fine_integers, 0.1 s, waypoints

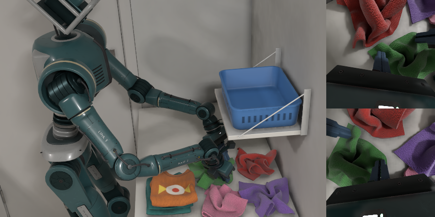R 559 -146 778, 33 33 -89, 71 -71 0, 4. L 579 -18 782, 33 -33 -89, -70 -71 0, 0. Base. Camera 367 -1516 1845, -1 88 -48, 100 -3 -8
55863,-14611,77809,-26673,-11051,-6578,409,57852,-1811,78215,26687,-10960,6505,0,0,0,0

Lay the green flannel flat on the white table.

55852,-14641,77304,-26602,-11144,-6533,603,57899,-1735,79297,26675,-11015,6546,477,71,0,-1
